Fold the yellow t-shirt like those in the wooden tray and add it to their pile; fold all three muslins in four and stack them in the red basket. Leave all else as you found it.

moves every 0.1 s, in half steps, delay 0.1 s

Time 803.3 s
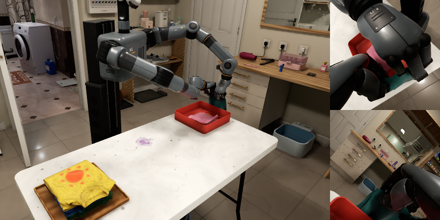C525 R583645631542587527560451564000t517541622i524557624m506557624r486543556e501587534 L597645617534587536565451559000t517457621i525441624m506443623r486457557e547550666

R478512480504500498500 L478512478502500498500e500490484
R480512480 L480510480502500496500i499509497e502496486
R478512482502500498500 L478512482502500496500m500507497e502504494
R480510482504500496500 L478510482502500498500e502508496
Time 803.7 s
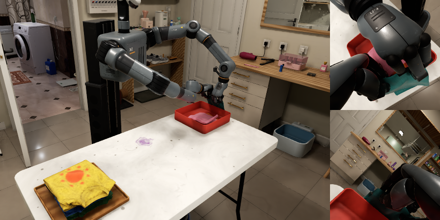C525 R579648626544585528559449563000t517541622i524557624m506557624r486543556e496593528 L592648612535586537563449558000t517457621i525441624m506443623r486457557e547548663

R478510484 L478510482504500498500e502508492
R478510482502498498500 L480510480i499510497
R480508480502498498500 L478510480502500498500
R480508480504500498500 L478508482502500496500
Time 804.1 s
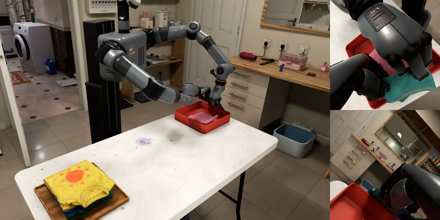C525 R574650622545584530557447562000t517541622i524557624m506557624r486543556e491598523 L588650608537584539563447557000t517457621i525441625m506443623r486457557e548550661

R478506482504500496500 L478506482i499510496
R478506484 L480504482502502498500t502486494m500508496
R488504488 L488502488
L496502496
